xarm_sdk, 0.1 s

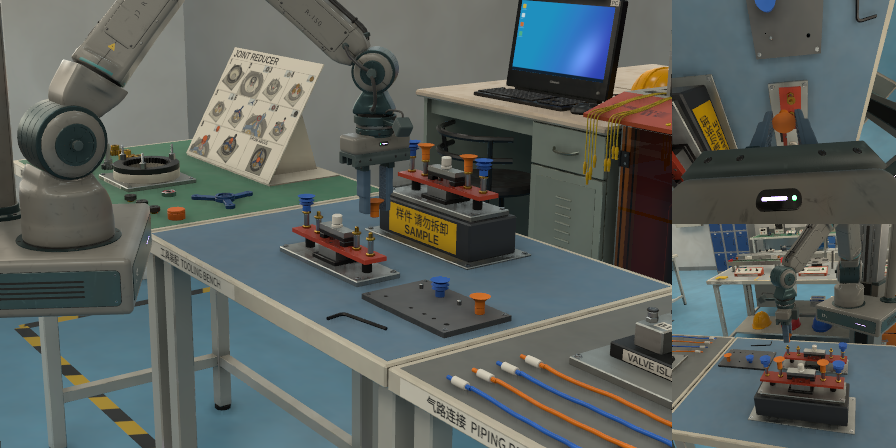R 556 43 127, 0 -1 -100, -87 -49 0, 30. Base. Camera 357 -1750 591, 7 96 -27, 100 -8 0
arm.set_servo_cartesian([556.5, 43.2, 127.2, 179.8, -0.4, -60.9])
arm.set_gripper_position(230)
base.move(0.0, 0.0, 0.0)

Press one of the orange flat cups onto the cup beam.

arm.set_servo_cartesian([522.2, 95.4, 135.1, 179.6, -0.2, -60.8])
arm.set_gripper_position(2)
base.move(0.0, 0.1, 0.0)
